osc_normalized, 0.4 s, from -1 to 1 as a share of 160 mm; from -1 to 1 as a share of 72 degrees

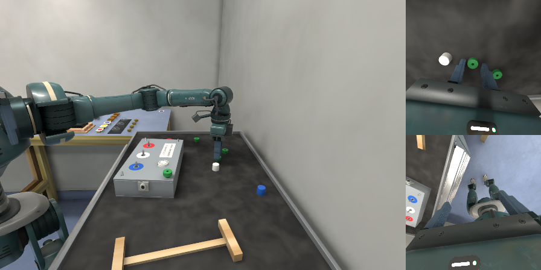R 284 52 1300, 0 0 -100, 0 -100 0, 110. L 337 638 1115, -1 1 -100, -53 85 1, 36. Base. Camera 778 105 1457, -65 66 -37, 70 71 3

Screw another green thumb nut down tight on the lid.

[0.000, 0.000, 0.000, 0.000, 0.000, 0.000, -1.00, -0.001, 0.000, -0.071, 0.000, 0.000, 0.000, 0.35, 0.000, 0.000, 0.000]
